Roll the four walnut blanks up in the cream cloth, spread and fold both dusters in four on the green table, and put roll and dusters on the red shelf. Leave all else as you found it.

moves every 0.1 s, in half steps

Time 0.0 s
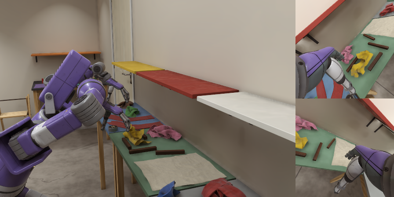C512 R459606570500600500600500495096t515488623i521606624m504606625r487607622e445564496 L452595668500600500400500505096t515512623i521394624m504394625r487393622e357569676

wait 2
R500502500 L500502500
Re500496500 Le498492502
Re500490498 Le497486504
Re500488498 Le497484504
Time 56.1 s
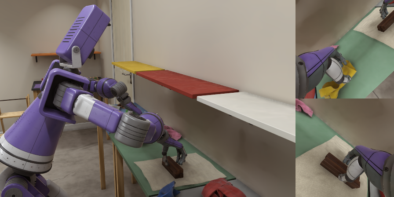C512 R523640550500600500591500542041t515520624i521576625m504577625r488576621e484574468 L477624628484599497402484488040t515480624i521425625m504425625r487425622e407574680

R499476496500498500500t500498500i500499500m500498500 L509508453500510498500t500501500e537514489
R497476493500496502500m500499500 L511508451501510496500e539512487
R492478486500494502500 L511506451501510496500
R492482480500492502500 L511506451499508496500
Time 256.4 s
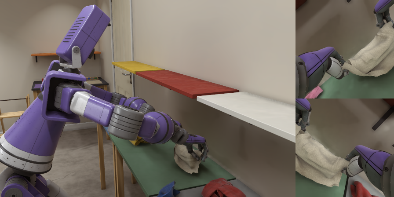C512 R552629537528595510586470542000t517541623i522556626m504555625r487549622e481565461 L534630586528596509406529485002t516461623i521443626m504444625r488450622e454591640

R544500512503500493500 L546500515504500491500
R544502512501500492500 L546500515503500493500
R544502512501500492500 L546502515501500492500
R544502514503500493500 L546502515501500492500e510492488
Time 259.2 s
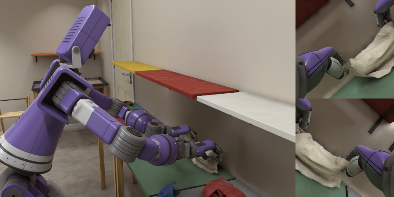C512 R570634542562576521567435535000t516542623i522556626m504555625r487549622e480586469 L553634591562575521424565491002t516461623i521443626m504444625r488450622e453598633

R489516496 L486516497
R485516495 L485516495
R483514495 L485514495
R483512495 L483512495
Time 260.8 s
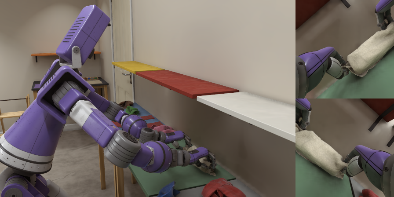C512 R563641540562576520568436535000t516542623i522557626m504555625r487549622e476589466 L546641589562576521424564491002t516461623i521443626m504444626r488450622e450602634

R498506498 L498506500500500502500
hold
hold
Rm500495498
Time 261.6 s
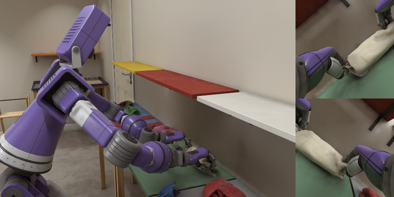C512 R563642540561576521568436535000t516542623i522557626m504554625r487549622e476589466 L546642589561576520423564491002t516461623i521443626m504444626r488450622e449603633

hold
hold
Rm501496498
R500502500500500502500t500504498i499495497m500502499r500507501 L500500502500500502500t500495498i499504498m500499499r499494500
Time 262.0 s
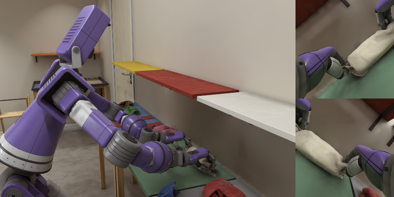C512 R563642540561576520568436535000t516542623i522557626m504554625r487549622e476589466 L546642589561577520423564491002t516461623i521443626m504444626r488450622e449603633

R502500498t499489501i499508499m500512500r499517501 Lt499509501i500492500m500490500r499483501
R502500498498500502500t499480502i499514500m500515500r500520500 L500500502500500502500t499517501i500486500m500485500r500480500
R502498498498500502500t499479502i500516500m500513500 L500498500500500502500t499519501i500485500m500486500r501487500
R500496500500500502500t499488501i500510500m500508500r501508499 L500496500500500502500t499512501i500491500m500492500r501492499
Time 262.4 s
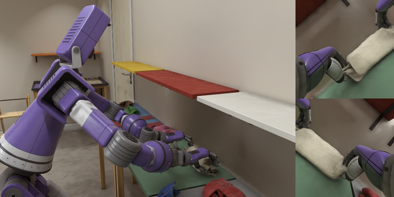C512 R563641539560577520569437536032t515523625i521571626m504570625r487569622e476588466 L545642590560578520422562490033t515477624i521429626m504429625r488431622e449602634

R500498498499500504500t500496500i500503500r500504499 L500498502500500502500t500504500
L500500502500500502500
R500498498500500502500 L502498502
Rr500501500 L500498500500500502500
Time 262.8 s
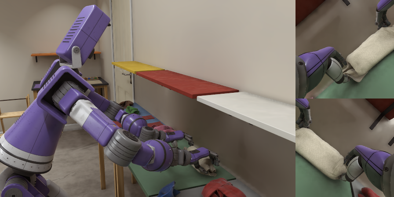C512 R563641539559579519570439536036t515521625i521572626m504572625r487572621e477588466 L545641590559578520422561490036t515479624i521427626m504427625r488428622e450602634

hold
L500500500
R502500500
hold
hold
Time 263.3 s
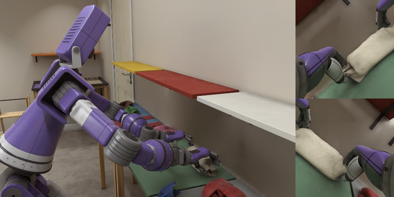C512 R563641539559579519570439536036t515521625i521572626m504572625r487573621e477587466 L545641590558579520421561490036t515479624i521427626m504427625r488428622e450602635

R499494496500500502500 L497496506498500502500
R496488489499500504500 L492492511e499490518
R495482481499500506500 L487486516499500504500
R492476478497500506500 L482482519499500506500
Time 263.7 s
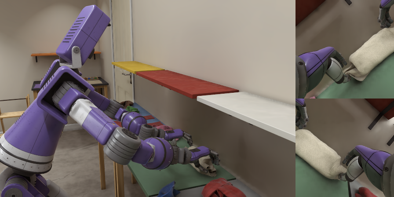C512 R562639537557580519572441536036t515521625i521572626m504572625r487573621e476585464 L544640592557580519420560490036t515479624i521427626m504427625r488428622e449600638

R487468481497498507500 L476476522499502508500
R478464488496498509500 L471472525498502510500
R468460496493496513500 L467468524498502512500
R461456501493496515500 L463464526497502514500
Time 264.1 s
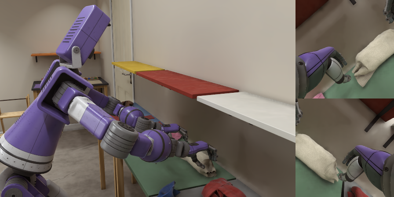C512 R558632534551584517575447539036t515521625i521572626m504572625r487573621e475577458 L538634597552584517416554490036t515479624i521427626m504427625r488428622e446597646

R456456508493496515500 L458464527497502514500e483470548
R451458513493494515500 L456462528497504514500e483466548
R450464519491494515500 L456466528497504514500e479470545
R450470525492494513500 L456468530498504512500e473472544
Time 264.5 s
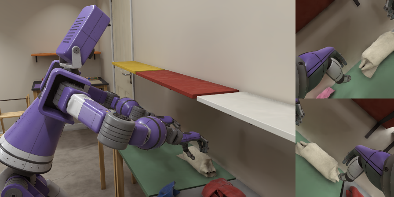C512 R549624536542589515578456544036t515521625i521572626m504572625r487573621e473569455 L529627601545588515412546491036t515479624i521427626m504427625r488428622e442591656

R449478533493492513500 L455472532498504510500e469472543
R450484537494492511500 L457474535500504510500
R448488539494492511500e514490511 L456478539500502510500
R447488541494492509500e518490514 L456480540499502508500
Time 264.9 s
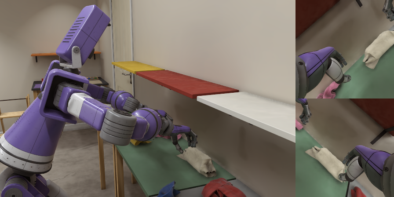C512 R536620544533594511579466551036t515521625i521572626m504572625r487573621e475567456 L518621610538592513408539493036t515479624i521427626m504427625r488428622e435585665

R449488541494492509500 L458482541499504508500
R449488541494492509500 L458484541499504508500
R459490533494492509500 L465486534499502506500
R469494525495494507500 L475490524501502504500
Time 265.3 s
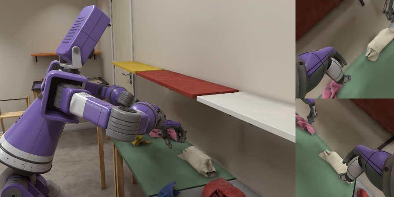C512 R525617552526596509578474557036t515521625i521572626m504572625r487573621e479566459 L509617618534594511406534495036t515479624i521427626m504427625r488428622e425580673

R486496512 L488496512
L495498503500500502500
R500500500 L500500500
hold
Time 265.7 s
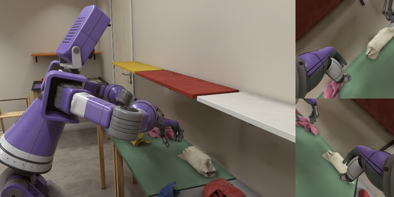C512 R523617553525597508577476558036t515521625i521572626m504572625r487573621e480566461 L507617619532594511406533495036t515479624i521427626m504427625r488428622e423579674

hold
hold
R497502514500494500500t500495500i500505500m500505500r500505500 L494500509500502502500
R492506529498488502500 L486500520499506504500
R487510548495482503500 L480500533501508506500e461472523
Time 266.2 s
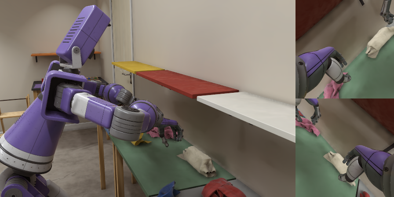C512 R522618556524597508575476562043t515518625i521576626m504576625r487576621e482566462 L506617621531594510405532497036t515479624i521427626m504427625r488428622e420578675

R483512560493478503500 L474500540500510508500
R481512566493476503500 L471500545500512510500
R480514565493476503500 L471500545498512510500
R481514566495476503500e534500555 L473498544498512510500
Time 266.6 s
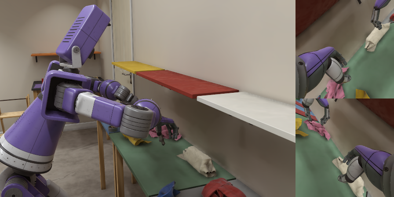C512 R518620569520598507564481574046t515516625i521577626m504577625r487578621e489568472 L500617630526596508403525505036t515479624i521427626m504427625r488428622e410571680

R481514566495476505500 L473500544500512510500
R481512566493476505500 L471502543500512510500
R481512568493474503500 L471500545500510510500
R481512566495474503500 L471500545500510510500
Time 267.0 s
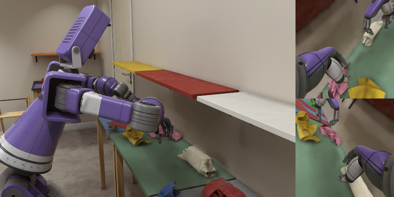C512 R514623583516599506550487586046t515516625i521577626m504577625r487578621e495568485 L494617639519598506403518513036t515479624i521427626m504427625r488428622e399566683

R482512562495476503500 L473500544500512510500
R484512552495480503500 L477498536499510508500
R489508539496486501500e513492541 L485498526499506506500
R494504519 L492500511
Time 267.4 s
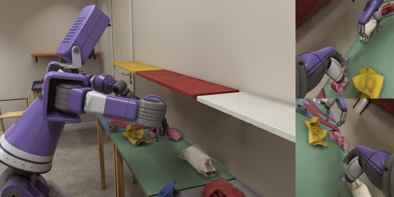C512 R511626594513599504537491592046t515516625i521577626m504577625r487578621e499567495 L489617647514599504403513520036t515479624i521427626m504427625r488428622e392563683

R499500506500498500500 L497500504
hold
hold
L502508500499498506500t500502500i500498500m500498500r500498500
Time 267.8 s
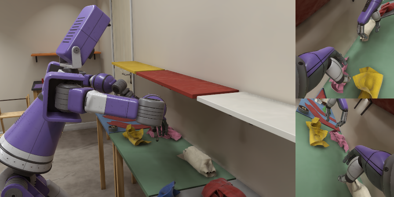C512 R511626595513599504536491593046t515516625i521577626m504577625r487578621e499567496 L488617647513599504403512520036t515479624i521427626m504427625r488428622e392563683

L504518501498496512500
L506528499499492516500r500498500
L506536499498490522500
L506540501498490524500e543506496
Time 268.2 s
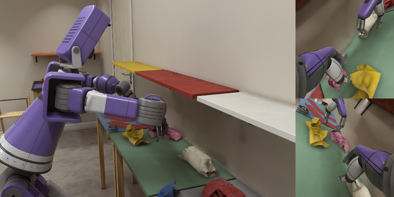C512 R510626595513599504536491593046t515516625i521577626m504577625r487578621e499567496 L489622647502600503401501515040t515480624i521426626m504425625r488425622e398565683

L506540501498490522500
L506538501498490520500
L504536501499492518500
L500534500499494514500
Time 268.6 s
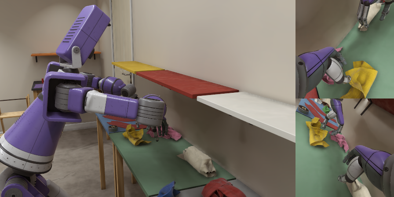C512 R511626595513599504536491593046t515516625i521577626m504577625r487578621e499567496 L490629647488599501401488509040t515480624i521426626m504425625r488425622e406567682

L498534500502496513500
L492528500502498509500
L489520502501498504500
L487512502
